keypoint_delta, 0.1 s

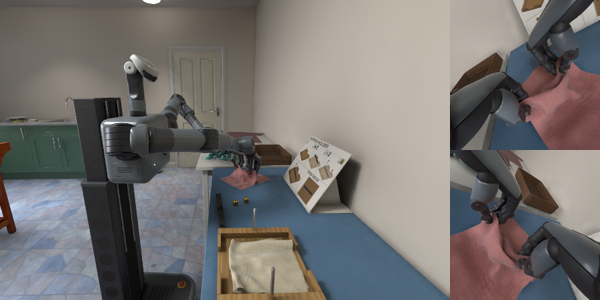R 148 440 1205, -4 100 3, 54 0 84, 3, tips 17 35 122, 24 52 125, 6 56 123, -13 55 121. L 76 440 1293, 2 100 -5, -94 0 -34, 1, tips 18 -43 120, 25 -60 124, 6 -61 124, -14 -59 121. Base. Camera 502, 0 25 97, 100 0 0

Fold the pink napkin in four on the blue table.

R500497499487501480514501521t500489502i502517500m500512501r499513500 L500497500474501491527501511t498520504i501491501m500492501r499490500 B500500500
